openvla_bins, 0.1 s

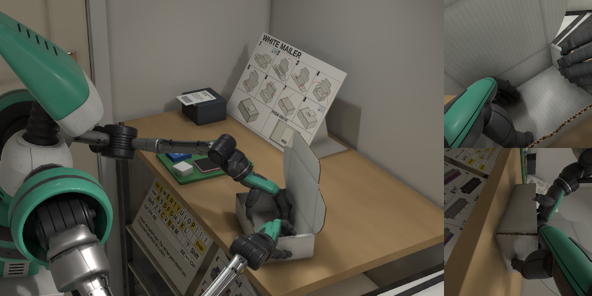R 154 248 1602, 69 43 57, -24 -61 75, 5, tips 15 45 123, 21 64 125, 4 66 124, -11 69 121, -27 69 109. L 116 188 1727, 5 97 22, -99 7 -7, 67, tips 15 -6 124, 21 -87 125, 4 -88 125, -12 -88 122, -27 -90 109. Base. Camera 1834, 2 -88 -48

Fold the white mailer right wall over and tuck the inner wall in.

128 128 128 128 128 128 0 128 128 128 128 128 128 128 127 128 128 128 128 128 128 128 128 128 128 128 128 128 177 128 128 128 128 128 128 128 128 128 128 128 128 128 128 128 128 128 128
